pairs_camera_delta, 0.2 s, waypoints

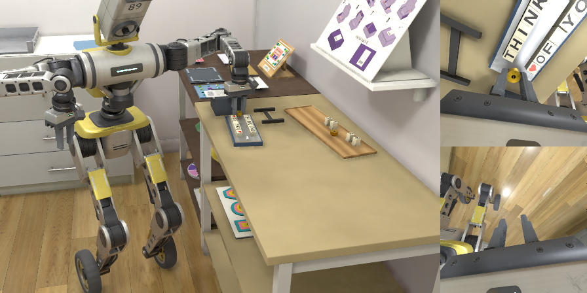R -480 -12 1575, -12 86 50, -49 38 -78, 30. L 73 -138 1980, -1 90 44, -92 17 -36, 25. Base. Camera 792, 1 -90 -44

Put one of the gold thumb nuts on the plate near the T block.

R: position x=+0 y=+0 z=+0 | L: position x=+0 y=-1 z=-2 rotation rx=+0.0 ry=-2.0 rz=-1.0 grip=+10 | base forward=+0 left=+0 turn_left=+0.0
